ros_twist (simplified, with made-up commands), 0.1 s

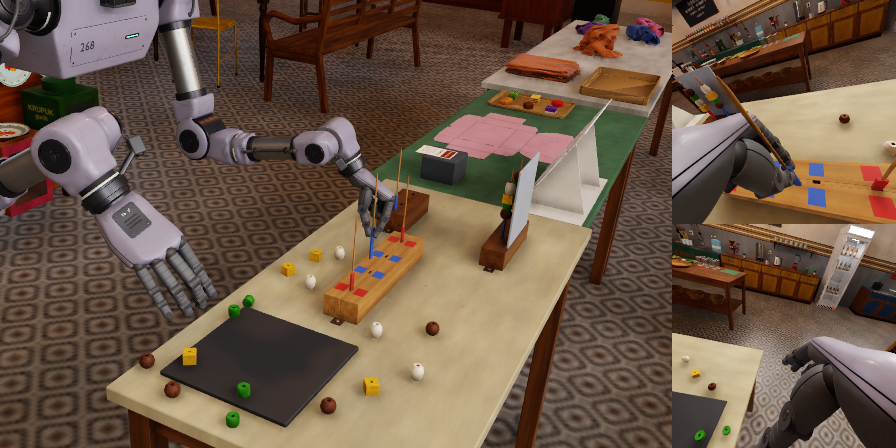R 550 -402 334, 4 37 -93, 97 -23 -6, 96, tips 15 -12 123, 26 105 124, 5 106 125, -16 106 122, -40 102 103. L 552 265 135, 8 -25 -96, -87 -49 6, 0, tips 15 -38 124, 21 -52 125, 5 -44 64, -12 -43 57, -28 -39 52. Base. Camera 1137 -1116 857, -40 81 -43, 88 46 6

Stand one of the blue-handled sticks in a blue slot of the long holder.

right_twist: {linear: {x: 0.000, y: 0.000, z: 0.000}, angular: {x: 0.00, y: 0.00, z: 0.00}}
right_gripper: {position: 0.096}
right_thumb: {thumb_x: 0.000, thumb_y: 0.000, thumb_z: 0.000}
right_index: {index_x: 0.000, index_y: 0.000, index_z: 0.000}
right_middle: {middle_x: 0.000, middle_y: 0.000, middle_z: 0.000}
right_ring: {ring_x: 0.000, ring_y: 0.000, ring_z: 0.000}
right_little: {little_x: 0.000, little_y: 0.000, little_z: 0.000}
left_twist: {linear: {x: 0.027, y: -0.055, z: -0.008}, angular: {x: 0.00, y: 0.00, z: 0.00}}
left_gripper: {position: 0.000}
left_thumb: {thumb_x: 0.000, thumb_y: 0.000, thumb_z: 0.000}
left_index: {index_x: 0.000, index_y: 0.000, index_z: 0.000}
left_middle: {middle_x: 0.000, middle_y: 0.000, middle_z: 0.000}
left_ring: {ring_x: 0.000, ring_y: 0.000, ring_z: 0.000}
left_little: {little_x: 0.000, little_y: 0.000, little_z: 0.000}
cmd_vel: {linear: {x: 0.000, y: 0.000}, angular: {z: 0.00}}
